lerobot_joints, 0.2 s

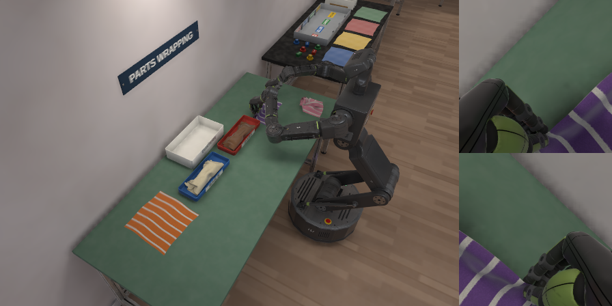R joints 72 34 -70 96 47 -77 52, 576 -116 52, 0 1 -100, 99 12 0, 0, tips 15 40 125, 21 52 126, 4 50 125, -13 47 122, -27 49 109. L joints 73 27 -71 93 45 -79 55, 575 72 53, 0 0 -100, -99 13 0, 0, tips 15 -38 125, 21 -50 125, 4 -48 125, -13 -46 122, -28 -49 110. Torso joints 342. Base. Camera -159 1555 1407, 37 -58 -73, -85 -53 -1
{"right_j1.pos": 71.6, "right_j2.pos": 33.6, "right_j3.pos": -70.1, "right_j4.pos": 95.8, "right_j5.pos": 46.8, "right_j6.pos": -76.9, "right_j7.pos": 52.3, "right_grip.pos": 0, "right_thumb_x.pos": 15.1, "right_thumb_y.pos": 39.8, "right_thumb_z.pos": 124.7, "right_index_x.pos": 21.1, "right_index_y.pos": 51.9, "right_index_z.pos": 125.8, "right_middle_x.pos": 4.5, "right_middle_y.pos": 50.5, "right_middle_z.pos": 125.1, "right_ring_x.pos": -12.7, "right_ring_y.pos": 47.4, "right_ring_z.pos": 121.9, "right_little_x.pos": -27.1, "right_little_y.pos": 48.9, "right_little_z.pos": 109.5, "left_j1.pos": 72.7, "left_j2.pos": 27.0, "left_j3.pos": -71.4, "left_j4.pos": 93.2, "left_j5.pos": 44.8, "left_j6.pos": -79.4, "left_j7.pos": 54.9, "left_grip.pos": 0, "left_thumb_x.pos": 14.9, "left_thumb_y.pos": -38.5, "left_thumb_z.pos": 125.3, "left_index_x.pos": 20.7, "left_index_y.pos": -49.6, "left_index_z.pos": 125.3, "left_middle_x.pos": 4.0, "left_middle_y.pos": -48.3, "left_middle_z.pos": 125.3, "left_ring_x.pos": -12.7, "left_ring_y.pos": -46.5, "left_ring_z.pos": 121.8, "left_little_x.pos": -27.6, "left_little_y.pos": -48.7, "left_little_z.pos": 109.6, "t1.pos": 341.9, "forward.pos": 0.0, "left.pos": 0.0, "turn_left.pos": 0.0}

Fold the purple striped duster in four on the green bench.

{"right_j1.pos": 70.4, "right_j2.pos": 33.1, "right_j3.pos": -70.5, "right_j4.pos": 94.1, "right_j5.pos": 45.6, "right_j6.pos": -75.1, "right_j7.pos": 51.8, "right_grip.pos": 0, "right_thumb_x.pos": 16.9, "right_thumb_y.pos": 59.3, "right_thumb_z.pos": 117.1, "right_index_x.pos": 20.0, "right_index_y.pos": 41.2, "right_index_z.pos": 121.6, "right_middle_x.pos": 4.7, "right_middle_y.pos": 45.3, "right_middle_z.pos": 122.4, "right_ring_x.pos": -12.7, "right_ring_y.pos": 47.4, "right_ring_z.pos": 122.0, "right_little_x.pos": -27.0, "right_little_y.pos": 48.9, "right_little_z.pos": 109.5, "left_j1.pos": 71.5, "left_j2.pos": 26.5, "left_j3.pos": -71.8, "left_j4.pos": 91.4, "left_j5.pos": 43.6, "left_j6.pos": -77.5, "left_j7.pos": 54.4, "left_grip.pos": 0, "left_thumb_x.pos": 17.3, "left_thumb_y.pos": -59.5, "left_thumb_z.pos": 117.3, "left_index_x.pos": 20.1, "left_index_y.pos": -39.6, "left_index_z.pos": 121.0, "left_middle_x.pos": 4.5, "left_middle_y.pos": -43.6, "left_middle_z.pos": 123.0, "left_ring_x.pos": -12.7, "left_ring_y.pos": -47.1, "left_ring_z.pos": 121.8, "left_little_x.pos": -27.7, "left_little_y.pos": -49.6, "left_little_z.pos": 109.6, "t1.pos": 341.9, "forward.pos": 0.0, "left.pos": 0.1, "turn_left.pos": 0.0}
